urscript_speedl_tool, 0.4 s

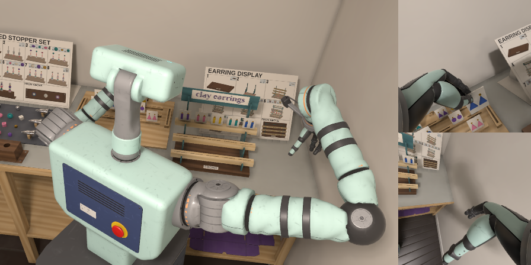R 367 667 732, -23 96 -13, 83 27 50, 81, tips 13 -10 103, 18 89 104, 3 90 105. L -82 872 1250, 45 88 16, -2 19 -98, 0, tips 13 -35 104, 18 -44 105, 4 -45 105. Base. Camera 1089, 7 65 76, 99 -11 0

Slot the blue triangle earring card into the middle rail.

speedl(in_tool([0.000, 0.001, 0.000, 0.00, 0.00, 0.00]), a=5) # right
rq_move(0) # right
set_thumb([0.000, 0.000, 0.000]) # right
set_index([0.000, 0.000, 0.000]) # right
set_middle([0.000, 0.000, 0.000]) # right
speedl(in_tool([0.162, 0.140, -0.089, 0.16, 0.07, 0.09]), a=5) # left
rq_move(255) # left
set_thumb([0.000, 0.000, 0.000]) # left
set_index([0.000, 0.000, 0.000]) # left
set_middle([0.000, 0.000, 0.000]) # left
set_base([0.000, 0.000, 0.000])
